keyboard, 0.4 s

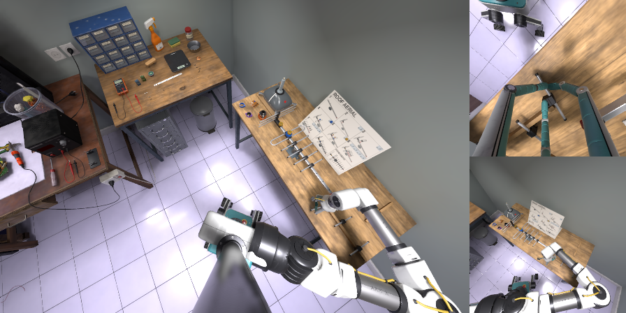R 468 1007 85, 6 100 -1, 69 -3 72, 20, tips 0 -5 199, 3 4 199, -37 13 197. Base. Camera 1034, 0 93 36, 100 0 0

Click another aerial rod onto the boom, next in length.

> z12 thumb 0 -21 1 index 20 12 2 middle -3 -1 1
